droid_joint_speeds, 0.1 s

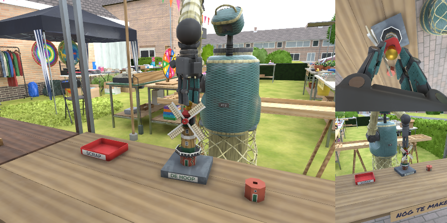R joints 156 -6 13 95 1 -60 140, 733 -53 288, 0 0 -100, -81 59 0, 35. Torso joints 461. Camera 1470 169 437, -89 -37 -25, -38 92 -2

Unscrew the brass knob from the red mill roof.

[0.00, -0.02, -0.01, 0.00, 0.04, 0.02, 0.07, 0.69, 0.000]
